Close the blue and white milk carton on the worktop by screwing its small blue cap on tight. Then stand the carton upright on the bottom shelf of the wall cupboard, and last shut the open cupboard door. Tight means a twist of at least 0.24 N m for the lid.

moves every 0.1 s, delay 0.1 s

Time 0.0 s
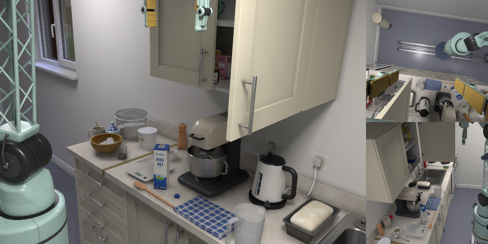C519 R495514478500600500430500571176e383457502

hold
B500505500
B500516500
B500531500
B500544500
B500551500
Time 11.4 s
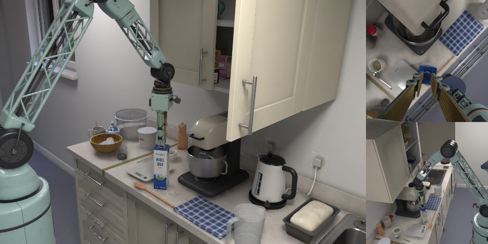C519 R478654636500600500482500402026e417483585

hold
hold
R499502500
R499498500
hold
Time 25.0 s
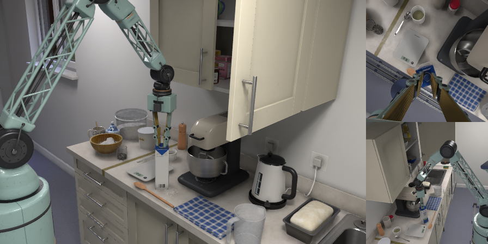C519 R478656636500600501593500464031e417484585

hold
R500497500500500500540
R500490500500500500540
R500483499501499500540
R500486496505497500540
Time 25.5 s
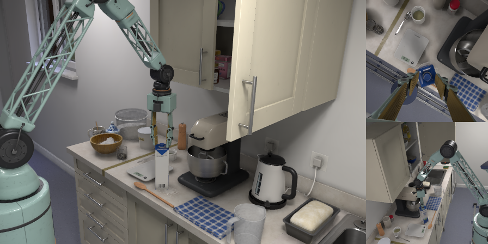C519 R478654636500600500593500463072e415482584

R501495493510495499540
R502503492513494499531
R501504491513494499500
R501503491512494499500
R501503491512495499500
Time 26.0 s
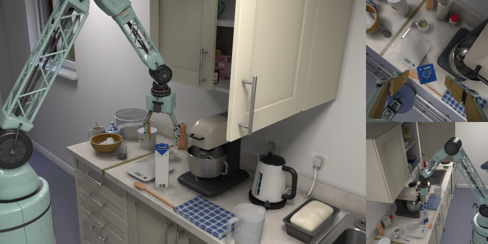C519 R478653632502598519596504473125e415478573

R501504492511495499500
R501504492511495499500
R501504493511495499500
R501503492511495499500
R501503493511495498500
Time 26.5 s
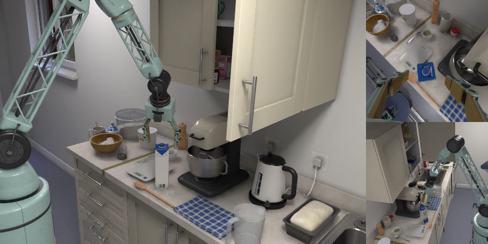C519 R479654628501592538598506483125e420478565

R501504492512494498500
R501505491513493499500
R502505491513493499500
R502504492514494499500
R500504491514494499500
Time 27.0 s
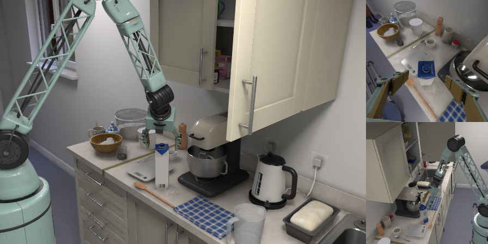C519 R479656624499582558600504495125e432483556

R502504490514494498500
R501504492512494498500
R500503493511495499500
R500503495509495500500
R501503495507496500500
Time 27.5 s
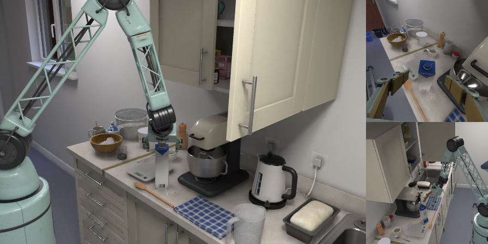C519 R480658619494566575600501507125e446491548

R500502497505498500500
R500501499502499500500
hold
hold
R498515511
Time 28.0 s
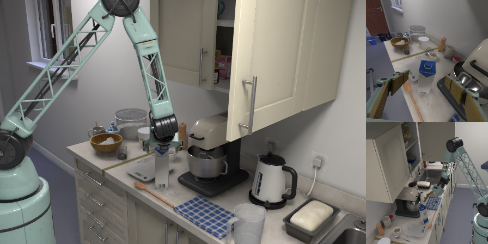C519 R480659618493563577600500509125e449494546

R497529523
R498535529
R497529523
R497521516
R499518514
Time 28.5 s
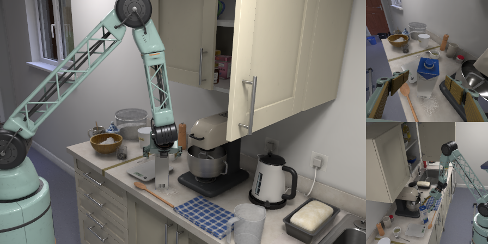C519 R479672629492563577600500510125e460505558

R499513511
R499510509
R499507506
hold
hold
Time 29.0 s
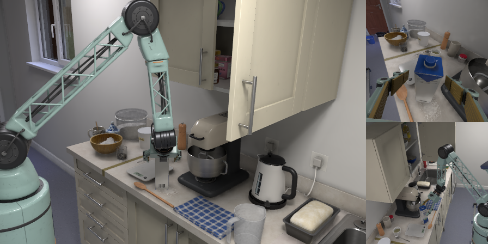C519 R478678634492563577600500509125e463509562

R501500500500500500460
R500501500500500500460
R500500500500500500460
R500500500500500500460
R500500500500500500460
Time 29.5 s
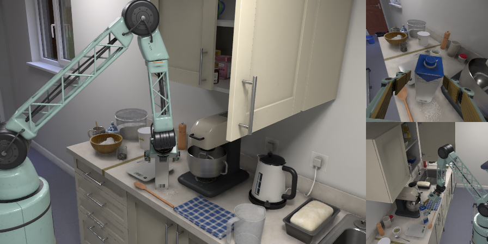C519 R478678634493563577600500509097e463509562

R500500500500500500471
hold
hold
hold
hold
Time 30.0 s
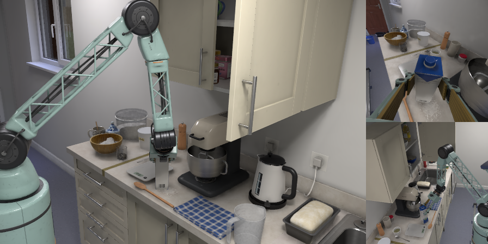C519 R478678634493563577600500509066e463509562

R500487500500501500494
R500474500500502500500
R499458500500505500500
R500448499501508499500
R500444498501510499500
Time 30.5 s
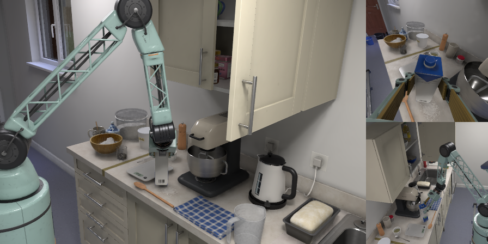C519 R479667634497564577600500504066e449496559

R500443498501511500500
R501445498502510500500
R503445497502510500500
R506446493502510500500
R507446491502510500500
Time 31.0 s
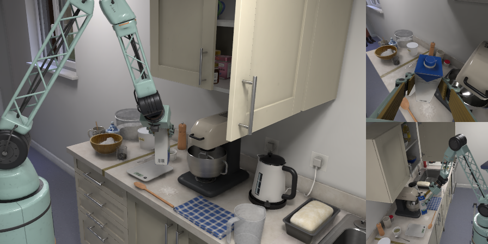C519 R479638632512564576599500484066e418475552

R510447488502509499500
R511447486502509499500
R512448485502509499500
R513448484501509499500
R515450484502509498500
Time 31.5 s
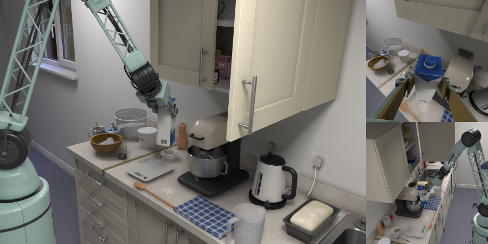C519 R485610625524564573594501467066e391463541

R518454484502509498500
R522458482502510498500
R525463480501510499500
R530468479501510499500
R535473478501510499500
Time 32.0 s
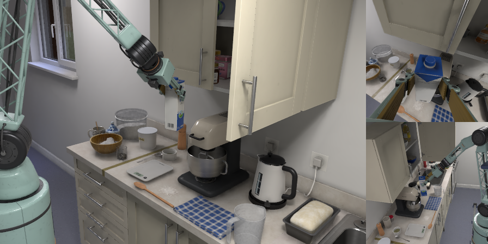C519 R496589615537564567588501452066e376459535

R538478476501510499500
R541482476501510498500
R544485474501511498500
R545489474501511498500
R540490477501509498500
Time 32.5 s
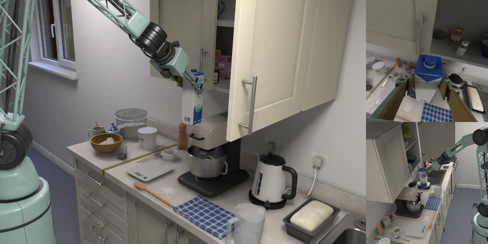C519 R517579602548564560578501437066e380460534

R534491480500508499500
R528492483500507499500
R523494487500506498500
R513495493
hold
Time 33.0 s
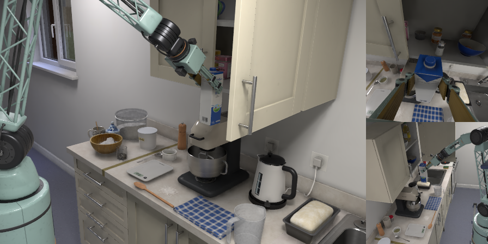C519 R533576593556563554570500428066e386461533

R500499500500501500500
hold
hold
R498476504501498499500
R497454509501496499500
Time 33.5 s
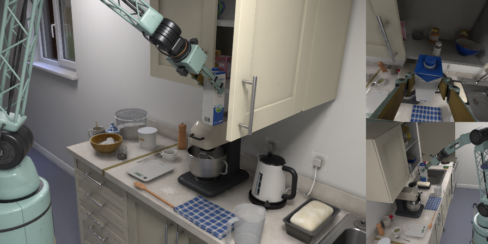C519 R533576593556563554569500428066e385461533

R496442511499495500500
R500443513500496498500
R503449516502496498500
R506455518503496497500
R514467522502497497500
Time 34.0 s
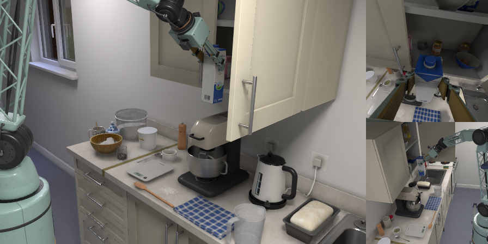C519 R533549600550565557575501434066e379460533

R521479527
R527489531
R531495533
R532498533
R532499532
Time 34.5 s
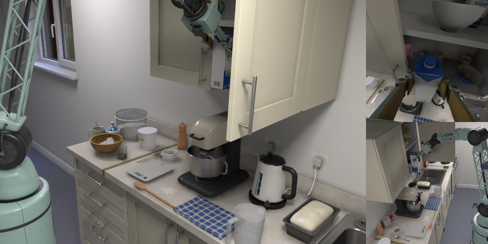C519 R546541615550564558576500435066e394464540

R530499531
R529499530
R526500527
R522502522
R512504512
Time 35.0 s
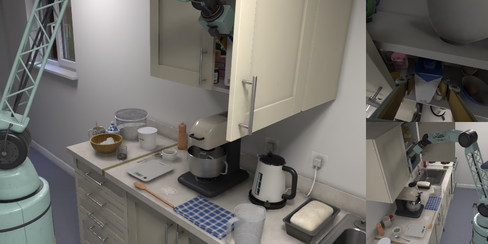C519 R562543631550564558576500435066e410470548

R504507503
R498507498
R498505498500500500500
R499503499
hold
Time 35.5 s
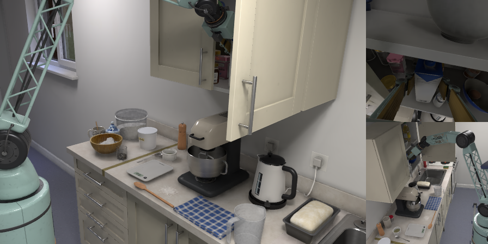C519 R564546633551562560576500435066e411471548

hold
hold
R500500500
R500500501499500500524
hold
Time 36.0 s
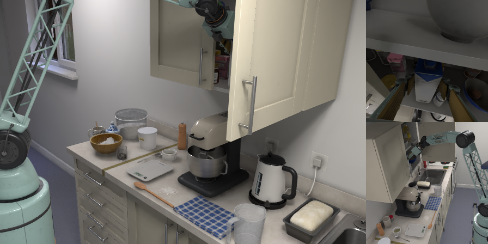C519 R564546633550563559576500435066e411471548

hold
hold
hold
hold
R498500497
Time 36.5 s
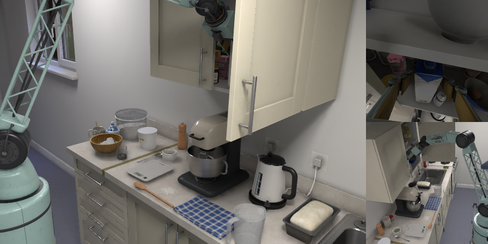C519 R564546633550563559576500435090e411471548

R487499484
R475497470
R468494461
R469495461500500501506
R471498460
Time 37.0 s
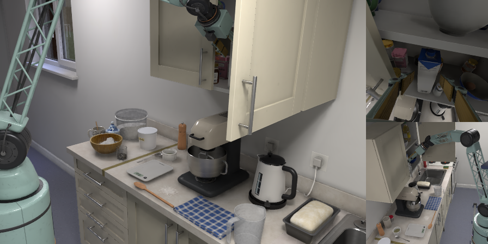C519 R554545620551562559576500435090e397465541

R473497456499499501500
R476495451500499501500
R479496448500499501500
R481496446
R481496446500500501500
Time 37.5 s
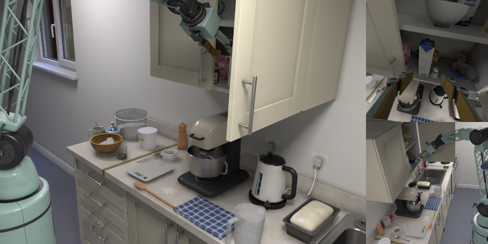C519 R540543595552560561576500435096e382461531

R481496446500500501500
R481496446500500500500
R481496446
R481496446
R481496445499500501500
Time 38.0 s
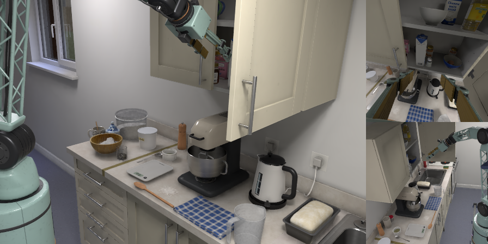C519 R530540567553558562576500435096e371459525

R481496445500500500500
R482496445
R481496446500499501500
R481497446500499501500
R482497446500500500500
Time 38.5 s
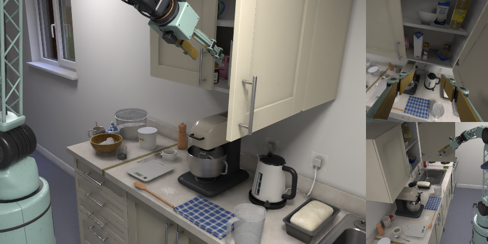C519 R519538538554556563576500435096e366458522

R482496446
R481496445500500501500
R481497445500499501500
R482497445500499500500
R481496445500500500500
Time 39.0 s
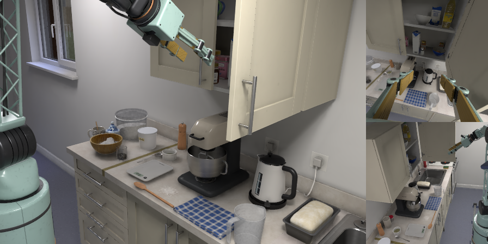C519 R508535509554554564576500435096e366458516

R482496446501500500500
R489496447501499501500
R499496449500498501500
R512495453500496501500
R523494457500495500500
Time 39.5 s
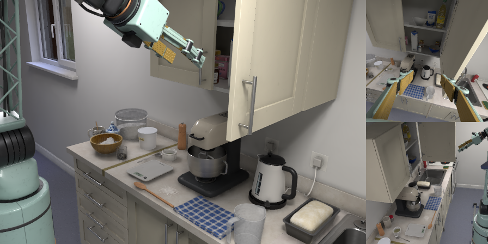C519 R502532482554553565577500436096e374461503

R530495463500494500500
R529496471500495500500
R525496477501496499500
R520497482501498499500
R512499489
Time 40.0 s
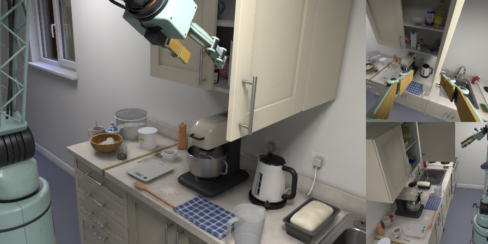C519 R515529465547554570583501444096e392469486

hold
R500499500
R501500499
R504501501
R516500512
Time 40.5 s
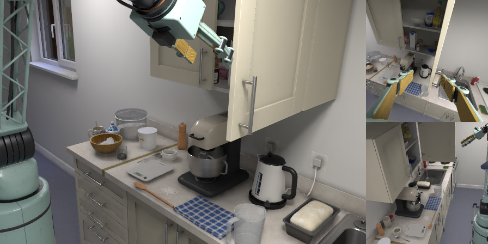C519 R517529464547553570583500444096e393469485

R529500522
R537501528
R533501528
R521499528500500499500
R509499529
